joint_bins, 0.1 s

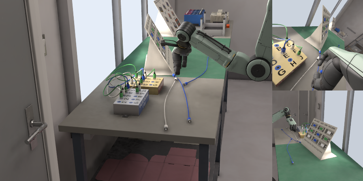R joints 7 5 115 -34 -102 60, 524 -157 77, 6 3 -100, 20 -98 -1, 13, tips 22 34 128, 23 79 130, 8 52 89, -13 48 79. Torso joints 733. Base. Camera 274 1637 673, 23 -91 -35, -97 -23 -4

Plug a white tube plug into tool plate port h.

129 128 126 124 125 151 29 128 128 128 128 128 128 128 128 128 128 128 128 128 128 128 128
